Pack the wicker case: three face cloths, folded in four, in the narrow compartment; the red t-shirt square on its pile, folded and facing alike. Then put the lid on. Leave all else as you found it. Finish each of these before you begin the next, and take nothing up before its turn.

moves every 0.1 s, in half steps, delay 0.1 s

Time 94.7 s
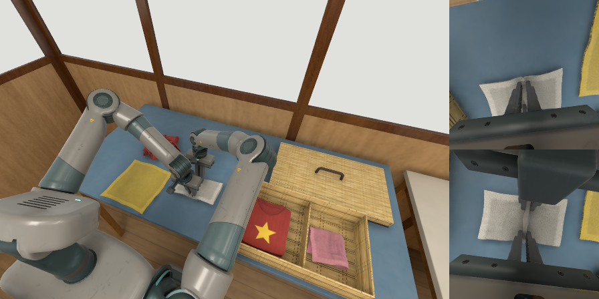C546 R469718404493599485407500537011e524615356 L462718385507598516407500538012e393606405

R502504499500500500495
R502506499500500500495
L499506498500500500495
L499506498500500500495
L499506498500500500495
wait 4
R502500499 L499500498
R502492499 L499492498
R502480499 L499480498
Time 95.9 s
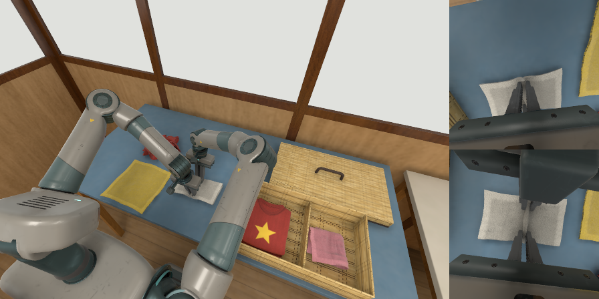C546 R469718404493599484407500538010e524615355 L462718386507598516407500538010e392605405

R500466497 L498468497
R500452497 L498454497
R500442497 L499444496
R500438497 L500436497
R499436498 L499434498e481464485
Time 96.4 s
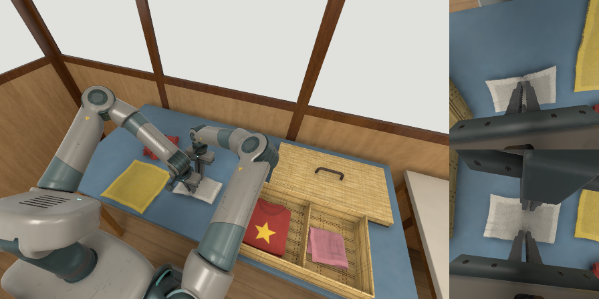C546 R469709403493599485407500537009e525610353 L462710385507598516407500538010e389600403

R499434498 L499432498
R499432498 L498434497
R499430498 L500430497
R500426500 L499426498
R500418500 L500418497
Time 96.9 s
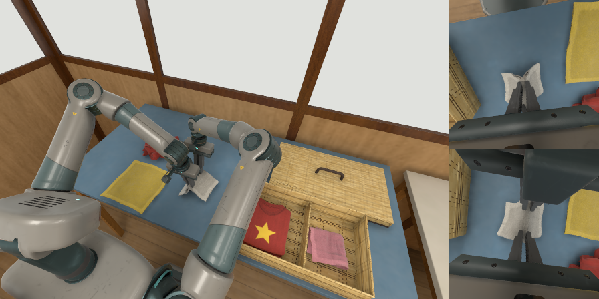C546 R469697403493599485407500537009e525604351 L462697386507598516407500538010e385593400

R500410497 L499410498e476460478
R500402497 L500404497
R500398497 L499400498
R499402498e481460485 L500402497
R499406498 L499406498
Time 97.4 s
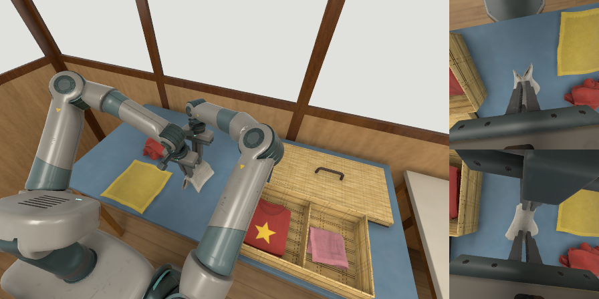C546 R469676403493599485407499537009e523594346 L462676386507598516407500538010e378583394

R499416498 L499416498
R499426498 L498426497
R500444497 L499444496
R500460497 L500460497e499486488
hold
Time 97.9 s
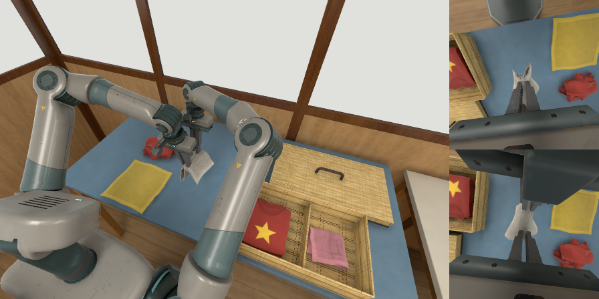C546 R469660403493599484407500538009e521588343 L462660385507598516407500538010e375578391

R500490500
hold
hold
hold
R500498497
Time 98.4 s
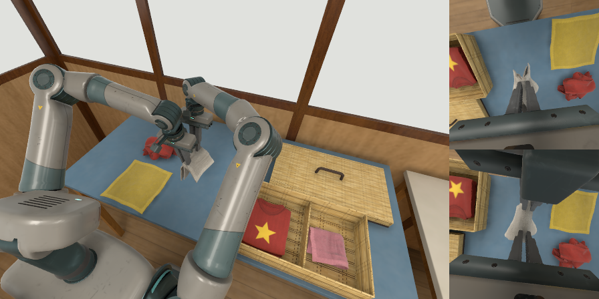C546 R469658404493599484407500537009e520588343 L462659386507598516407500538010e375577390

hold
hold
hold
B500498500
B499491500
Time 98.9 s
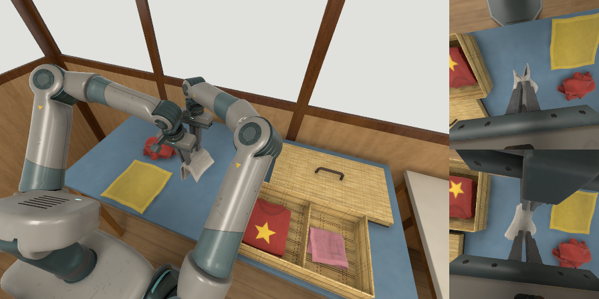C546 R469658403493599484407500537009e521588342 L462659386507598516407500538010e375577390

B498482500
R505498496500500500500 B497473500
B496465500
B495457500
B494450500
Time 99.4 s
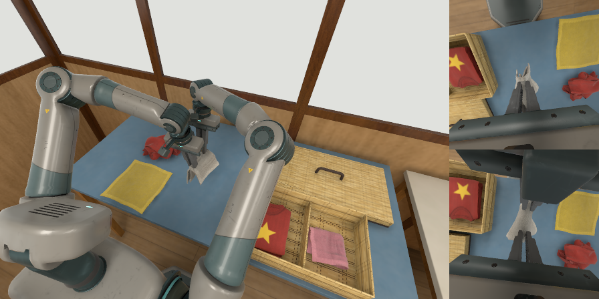C546 R480658398494598484407500537009e534588335 L473659380507598516407500538010e389577382

B493444500
B493438500
B492434499
B492431499
B492429499
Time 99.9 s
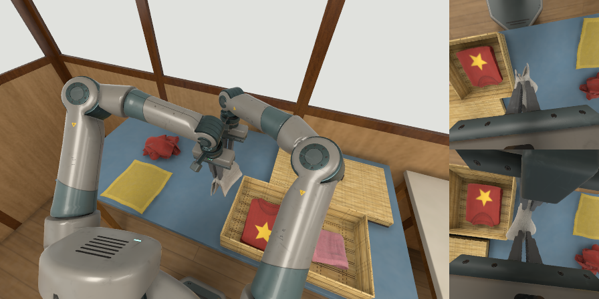C546 R505658384494598484407500537009e556588323 L498659366507598516407501538010e411577370

B492428500
B491428500
B492429500
B492432500
B493436499
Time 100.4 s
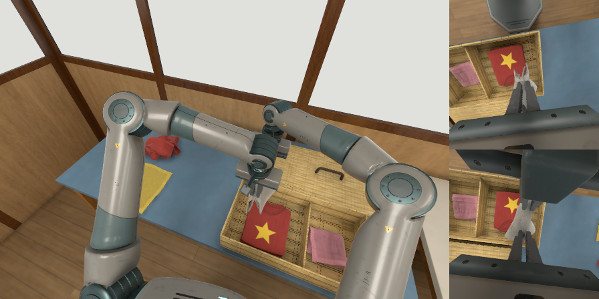C546 R542658364493599484407500538009e595588301 L534658346507598516407500538010e451577348

L497498500 B493440499
B494446500
B494452500
B495460500
B496468500
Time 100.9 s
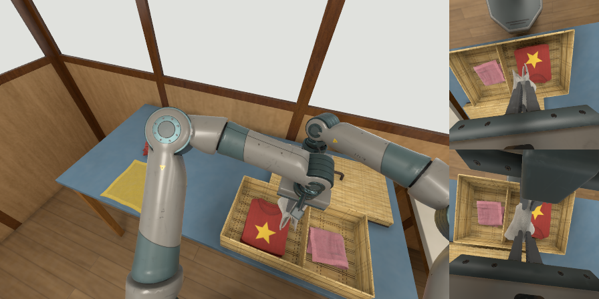C546 R568659349493598484407500538009e620588288 L561658331507598516408500538010e475577335

B497476500
B498485500
hold
hold
R494498499
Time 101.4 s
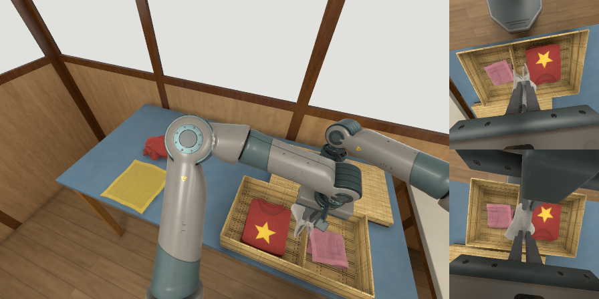C546 R576658345493599484407500538009e626588284 L568658327507598516407500538010e481577332

hold
hold
hold
hold
hold
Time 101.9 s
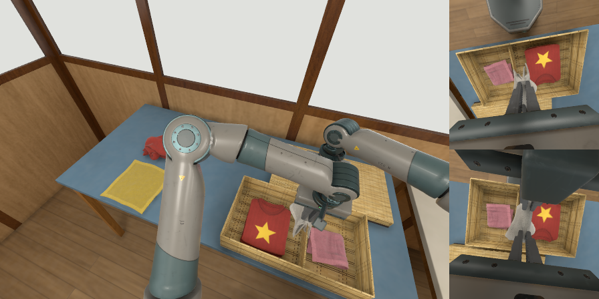C546 R575658345493599484407500538009e626588284 L568658327507598516407500538010e481577332

hold
hold
hold
hold
hold
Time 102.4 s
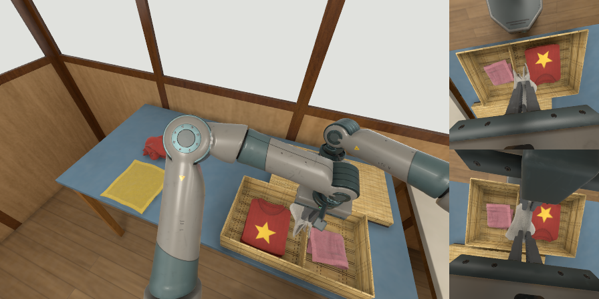C546 R575658345493599484407500538009e626588284 L568658327507598516407500538010e481577332

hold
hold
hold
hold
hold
